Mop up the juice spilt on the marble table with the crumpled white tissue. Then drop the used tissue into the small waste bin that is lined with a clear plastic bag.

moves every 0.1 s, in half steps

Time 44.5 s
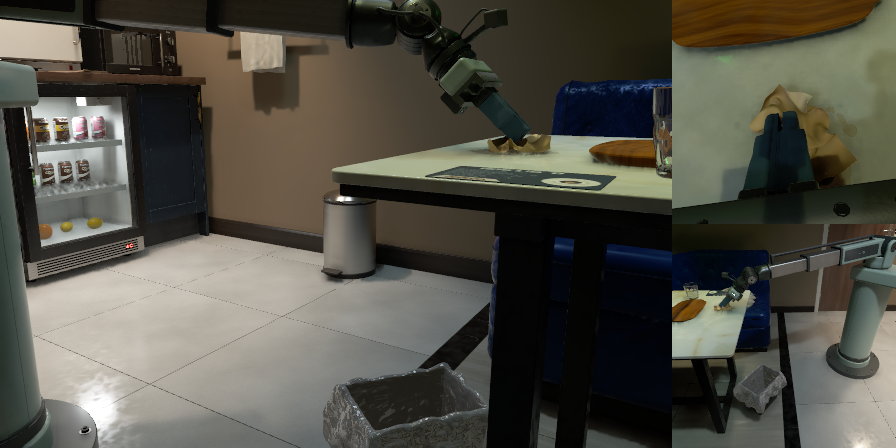C513 R568514449561569462447500415001e508471476

R501500511
R498500512
R497500510
R494498508
R491500505
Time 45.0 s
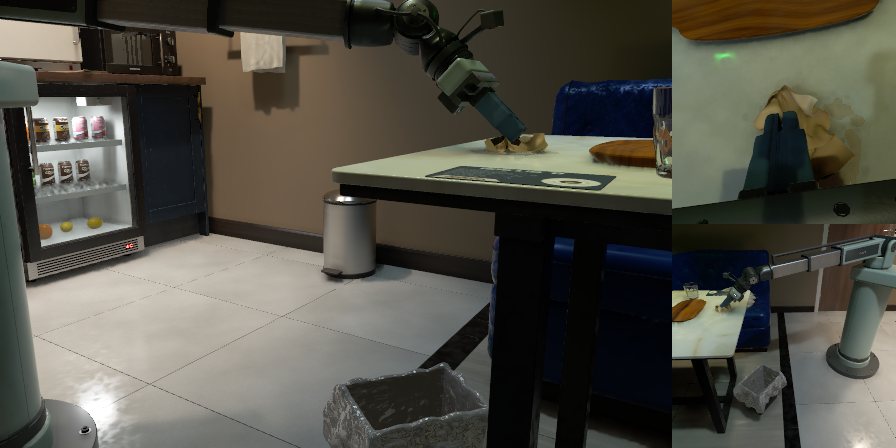C513 R567514452561569462447500415001e508471478

R489500504
R489500501
R490498500
R491500495
R492500494
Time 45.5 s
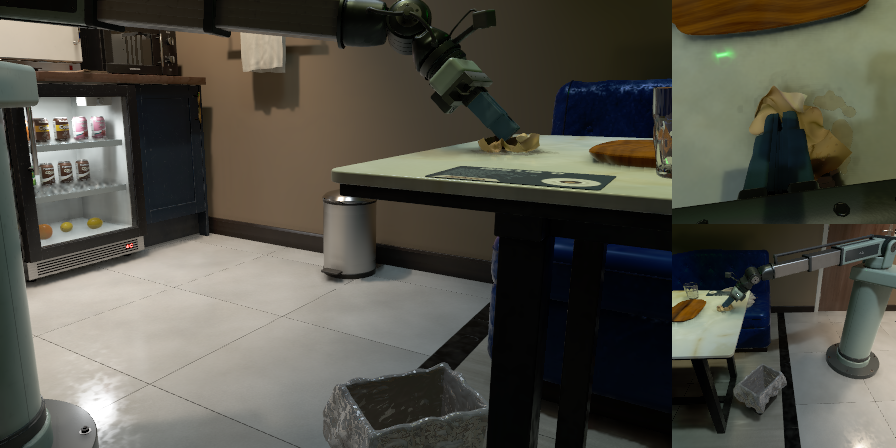C513 R564514451561569462447500415001e505471479

R495500491
R495500491
R499500489
R500500490
R505500491
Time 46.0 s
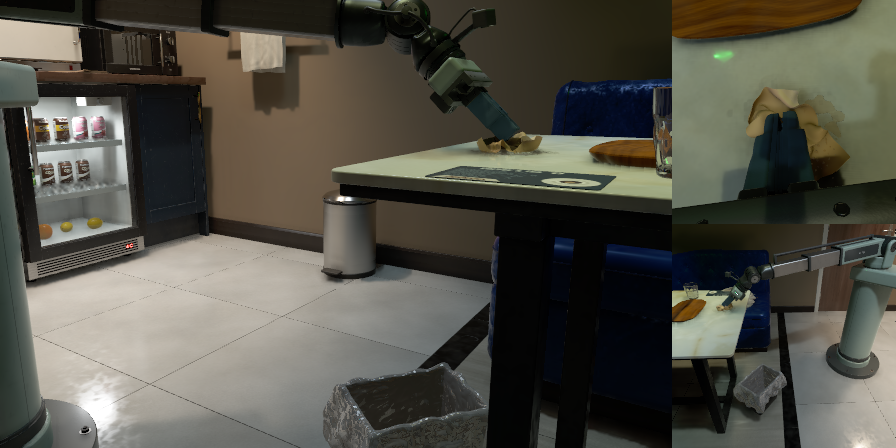C513 R564514449561569462447500415001e504471476

R506500492
R509500495
R510500498
R508500499
R509500502
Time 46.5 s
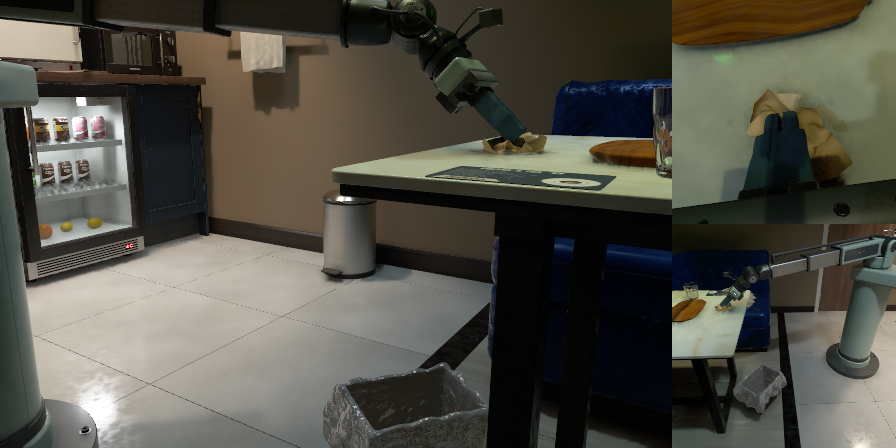C513 R566514448561569462447500415001e506471475

R507498504
R508498506
R505500507
R504500508
R501500508
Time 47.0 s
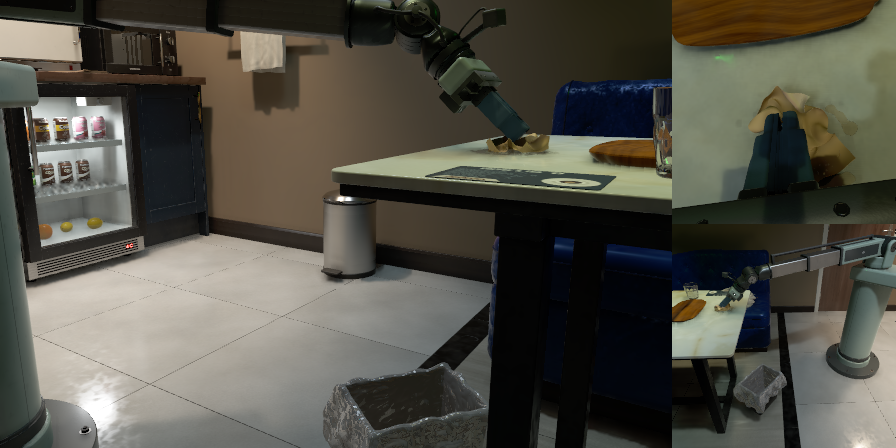C513 R567514450561569462447500415001e508471477

R500500510
R496500507
R495496506
R495474503
R494450508
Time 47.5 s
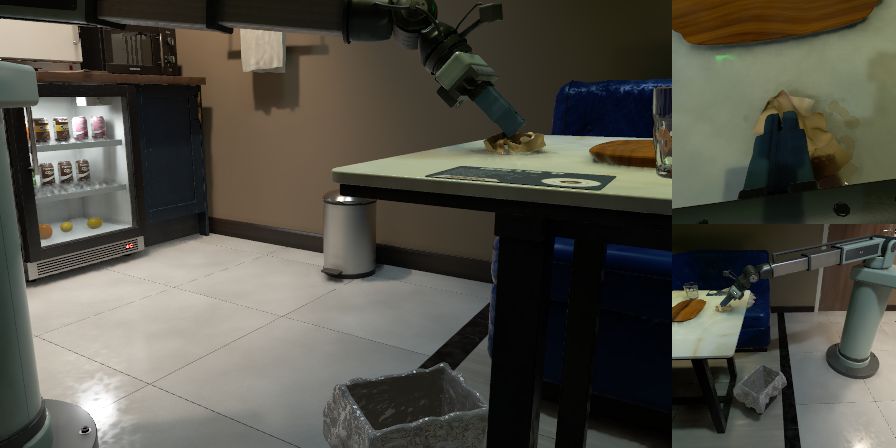C513 R566510451561569462447500415001e507469478

R477436525502498501500
R453440547502496501500
R431458568502494501500
R421486580500494503500
R420498584500494503500
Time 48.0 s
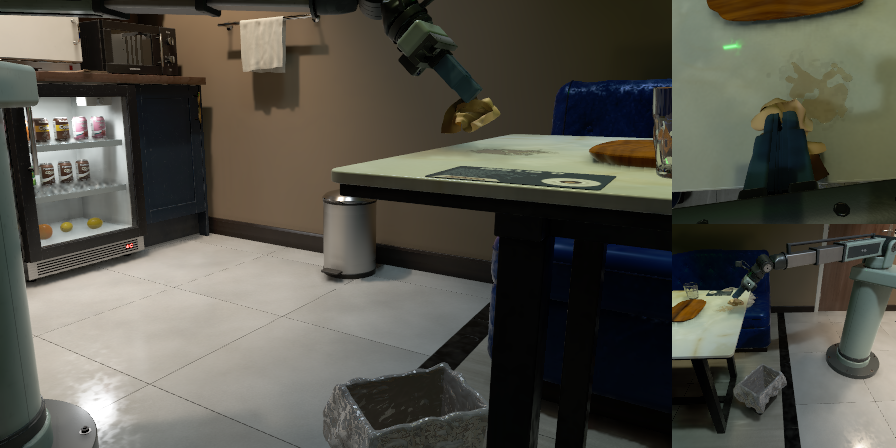C513 R551500467561571465451500413001e494458489

R424502580500494503500
R438502563502494501500
R455500545502496501500
R478500523502498501500
hold
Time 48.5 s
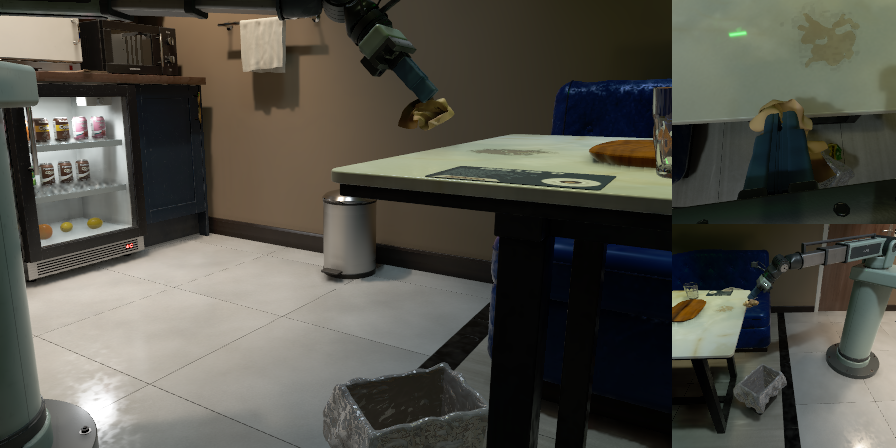C513 R539500479562572468454500411001e479458500

R500500500
hold
R500500500
hold
hold
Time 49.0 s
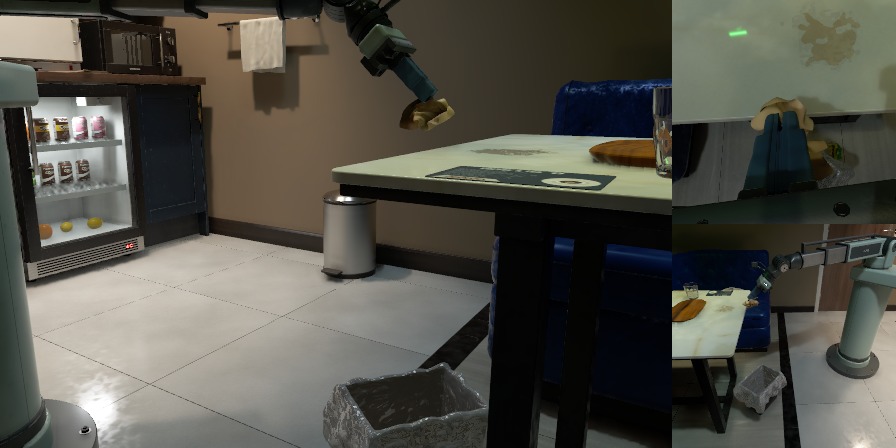C513 R540500479562572468454500411001e479458500

hold
hold
hold
hold
hold
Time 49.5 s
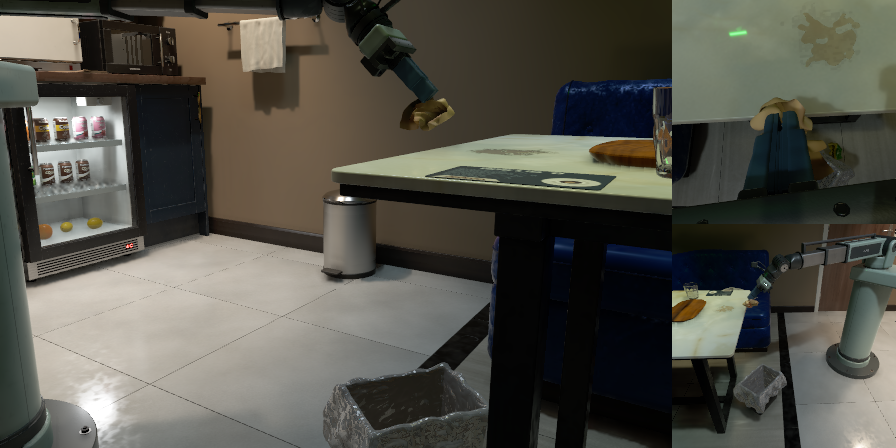C513 R540500479562572468454500411001e479458500

hold
hold
R512502482
R528504463500502500500
R544508443498504499500
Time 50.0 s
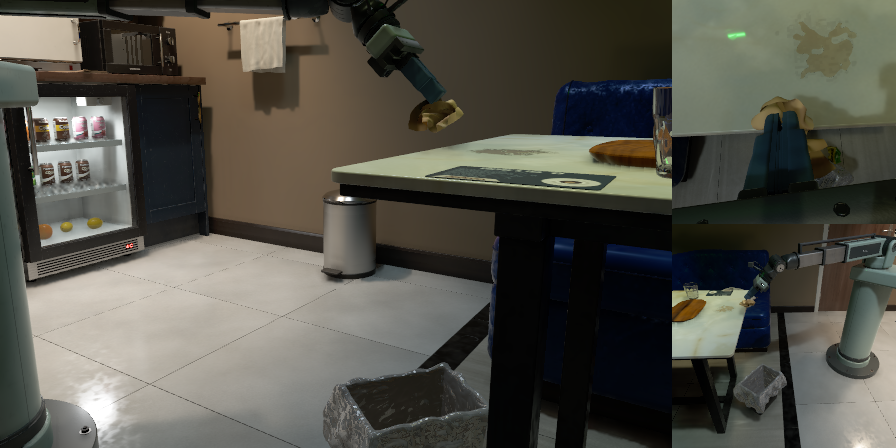C513 R543501474561572467453500412001e482458497

R553508432498506499500
R561510420498506496500
R561510420498506496500
R553522432498506499500
R544534440498506499500
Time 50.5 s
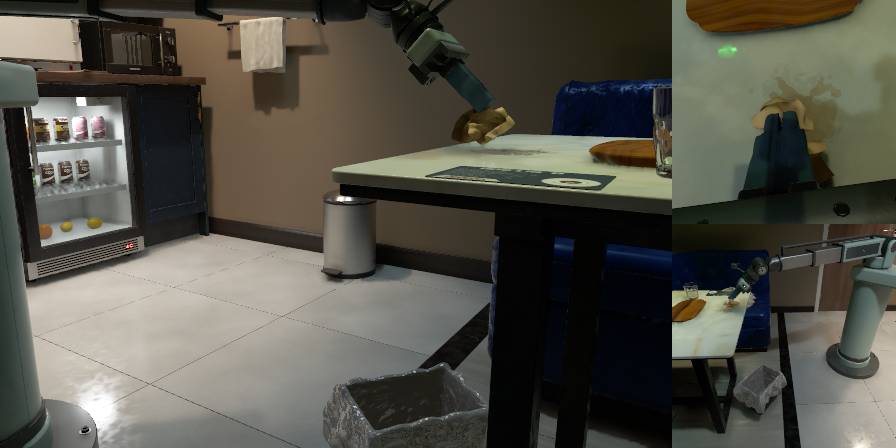C513 R558505455561570463448500414001e497462483

R530544460
R515546479
R506544492
R500538497
R495522496
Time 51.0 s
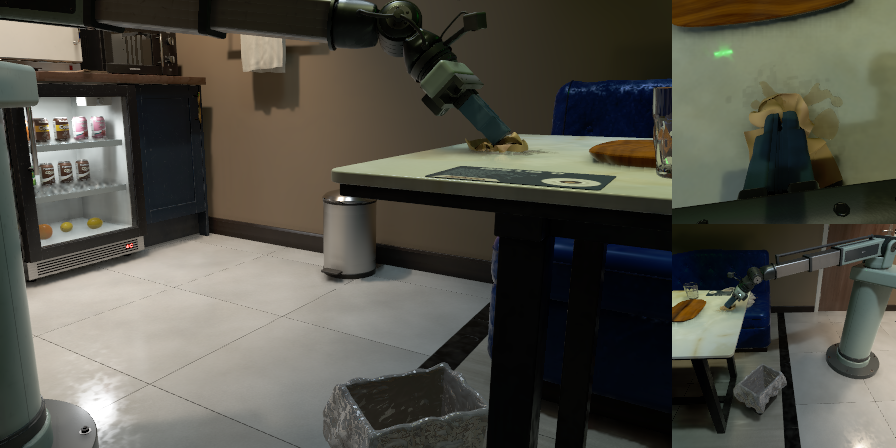C513 R561516451561569462448500415001e502472478

R492508491
R492502488
R494500485
R498500483
R504500483
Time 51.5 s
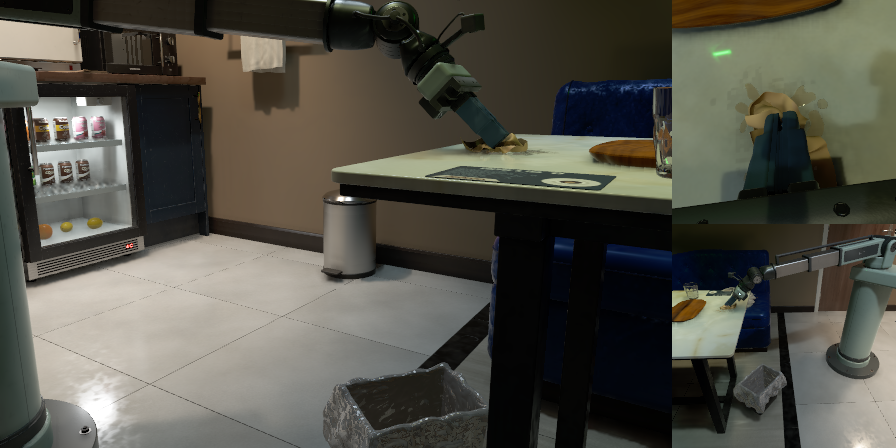C513 R559516447561570462448500415001e500473475

R510500485
R513500487
R516500490
R518500494
R518500500
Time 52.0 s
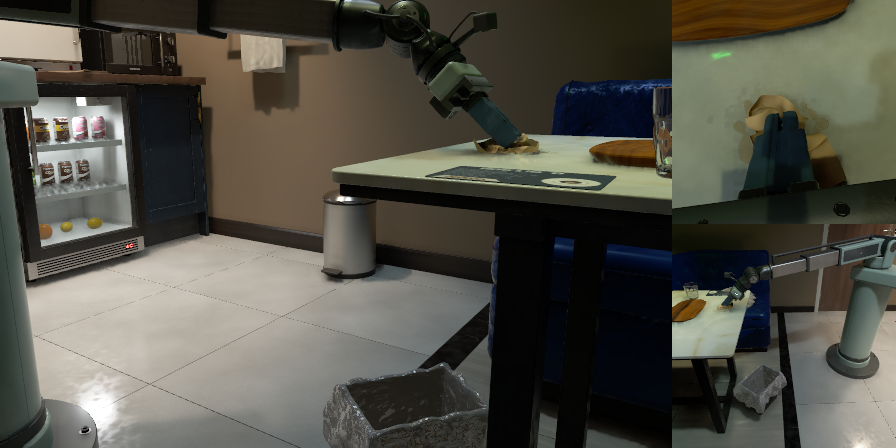C513 R563516445561570462448500415001e504473472

R519500505
R518500510
R515500513
R510500519
R506500521
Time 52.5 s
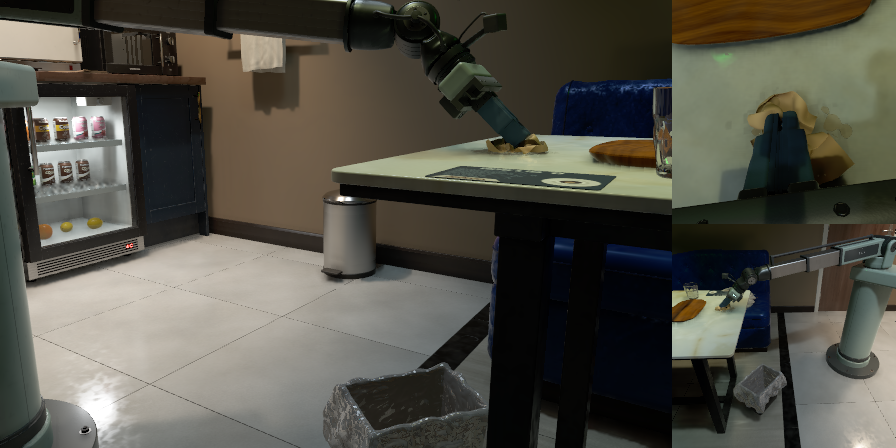C513 R567516448561569462448500415001e508473475

R499500523
R494502523
R488502521
R484500516
R480500509
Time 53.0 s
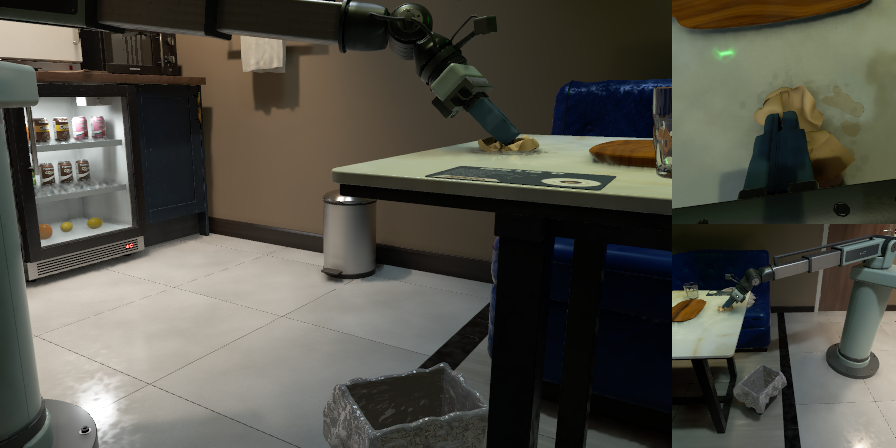C513 R565516453561569462448500415001e506473480

R475500505
R476500498
R477500494
R480500486
R484500482
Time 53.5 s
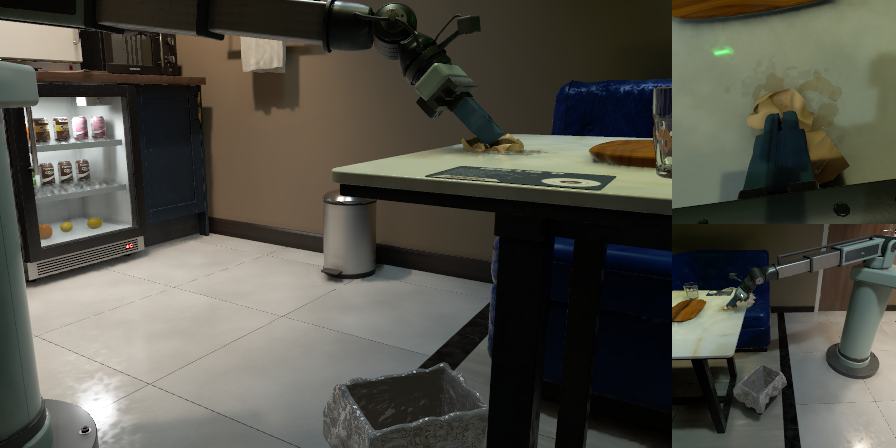C513 R559516451561569462448500415001e500473479

R491502477
R496500476
R502500476
R508500478
R514500480
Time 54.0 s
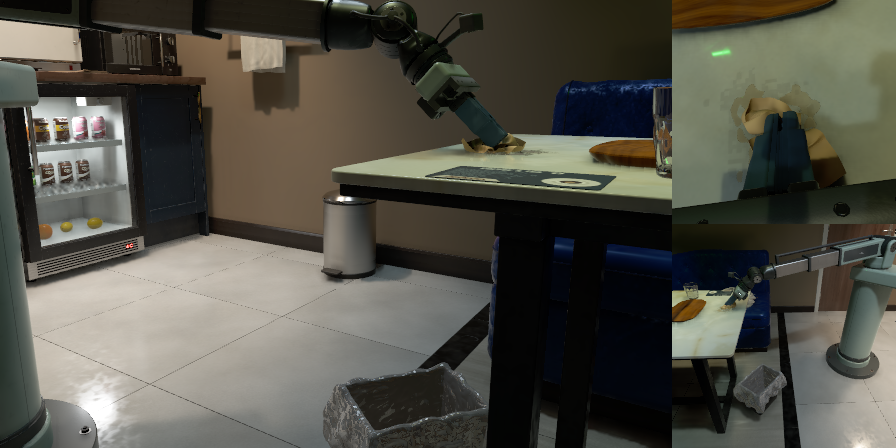C513 R559516446561570462448500415001e499473474

R518500484
R523500488
R525500495
R524500502
R522500508
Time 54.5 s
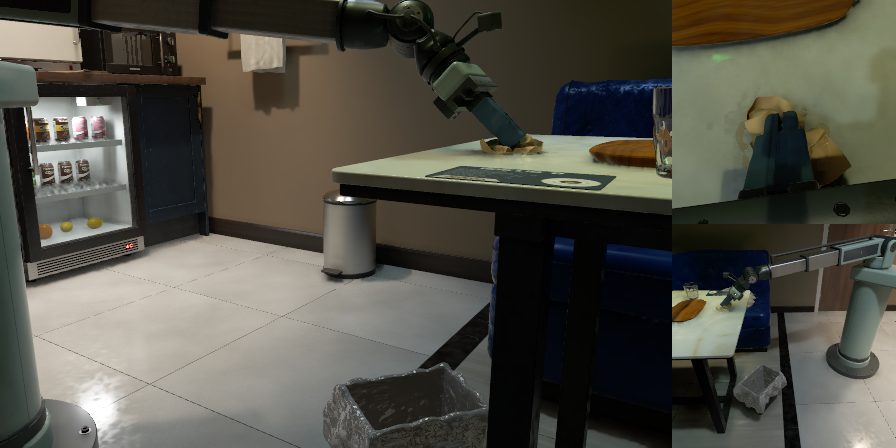C513 R564516444561570462448500415001e505473472

R520500514
R516500518
R511500522
R504500524
R498500524
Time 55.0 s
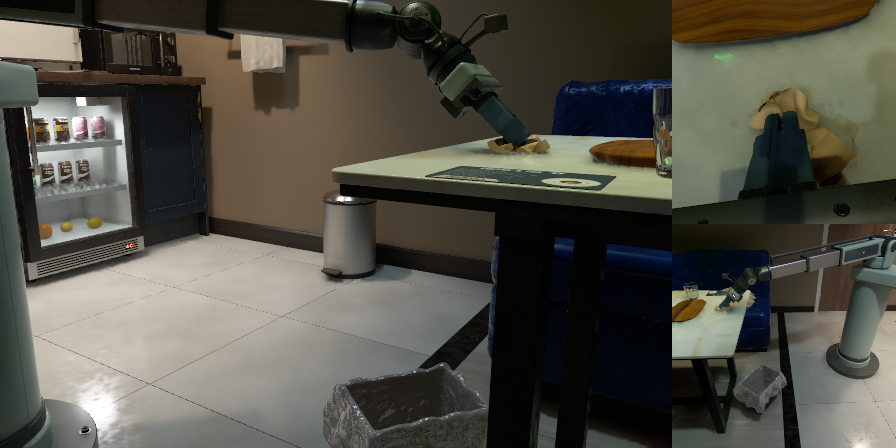C513 R567516449561569462448500415001e508473476

R491500524
R486500520
R482500516
R478502511
R476500506
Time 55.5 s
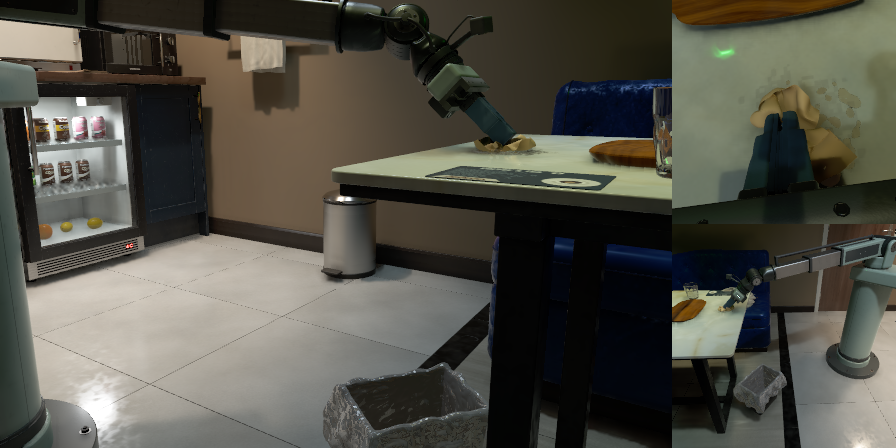C513 R563516453561569462448500415001e504473480

R476500498
R476500491
R480502486
R484500482
R489500478
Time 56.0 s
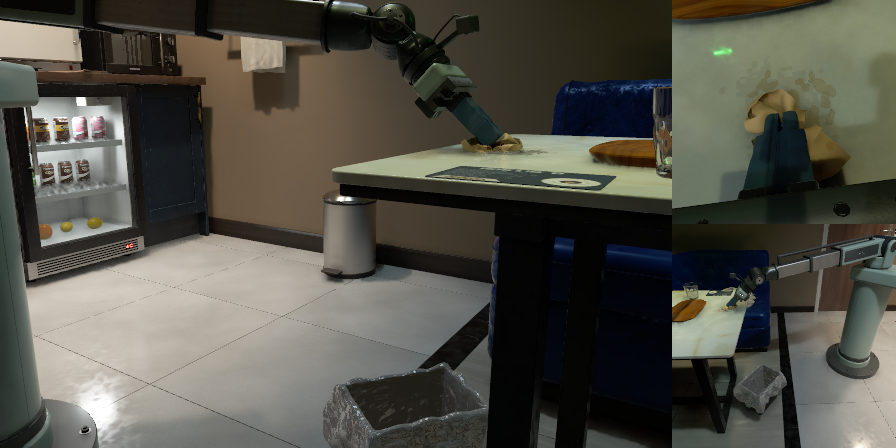C513 R558516450561569462448500415001e499473478

R495500475
R503500477
R509500476
R514500480
R517500483
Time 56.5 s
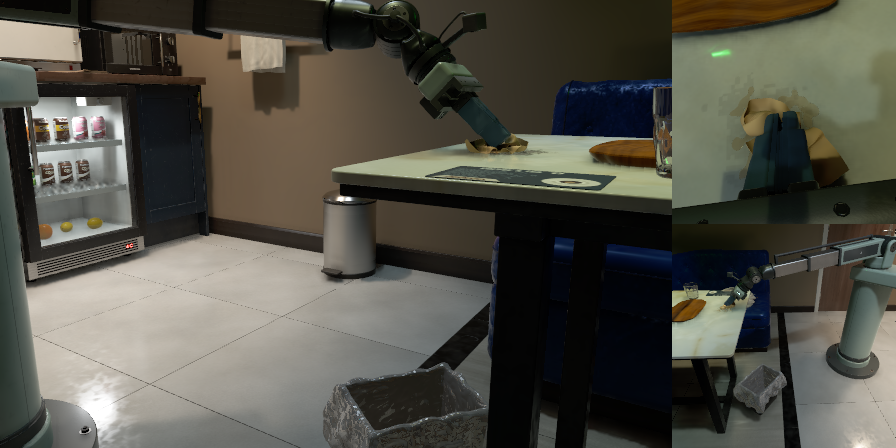C513 R560516445561570462448500415001e500473473

R522500489
R525500495
R524500502
R522500508
R520500514
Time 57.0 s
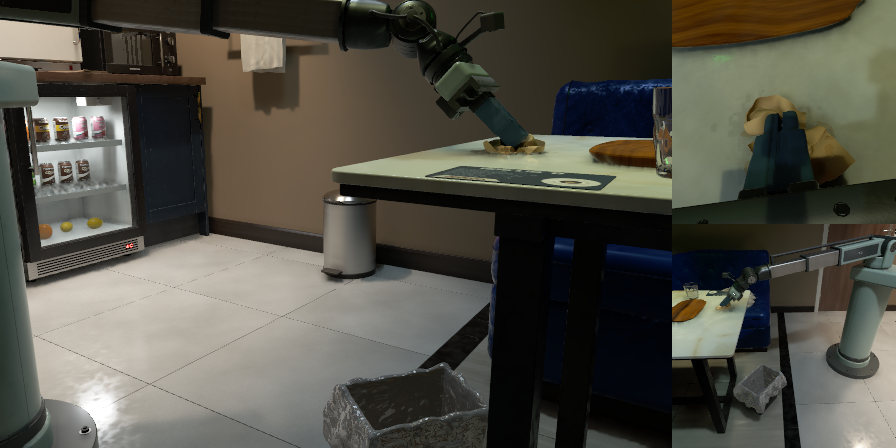C513 R566516445561570462448500415001e506473472

R516500518
R511500522
R504500524
R498500524
R492500522
